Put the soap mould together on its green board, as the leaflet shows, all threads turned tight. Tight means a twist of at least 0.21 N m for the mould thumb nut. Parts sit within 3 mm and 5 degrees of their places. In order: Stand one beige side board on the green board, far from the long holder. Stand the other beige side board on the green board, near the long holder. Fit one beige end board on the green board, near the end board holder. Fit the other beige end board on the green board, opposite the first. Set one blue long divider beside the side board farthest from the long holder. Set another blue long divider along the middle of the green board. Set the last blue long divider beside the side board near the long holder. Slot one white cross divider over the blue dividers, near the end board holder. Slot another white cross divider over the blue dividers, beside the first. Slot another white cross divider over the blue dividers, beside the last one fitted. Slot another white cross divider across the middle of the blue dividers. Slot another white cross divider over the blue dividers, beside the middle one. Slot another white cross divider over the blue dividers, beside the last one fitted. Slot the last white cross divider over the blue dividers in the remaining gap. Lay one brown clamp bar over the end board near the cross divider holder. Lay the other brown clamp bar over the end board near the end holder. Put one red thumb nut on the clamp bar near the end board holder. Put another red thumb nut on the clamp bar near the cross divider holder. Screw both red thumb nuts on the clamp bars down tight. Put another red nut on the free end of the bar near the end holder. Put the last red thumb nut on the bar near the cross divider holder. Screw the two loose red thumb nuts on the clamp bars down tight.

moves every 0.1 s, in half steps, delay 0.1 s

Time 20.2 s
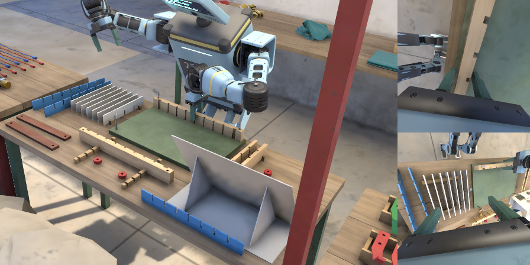C531 R407675721536590476580457458110e390664801 L509733674499600500442499418040e565677619

L500474500
L500458500
L500450500
L500458500
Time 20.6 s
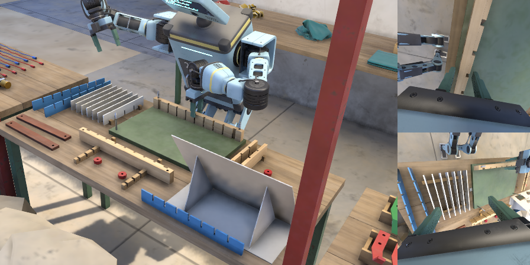C531 R407675721536590476580457458110e390664801 L509728674499600500442499418040e565674619

L500472500
L500486500
L500494500
hold
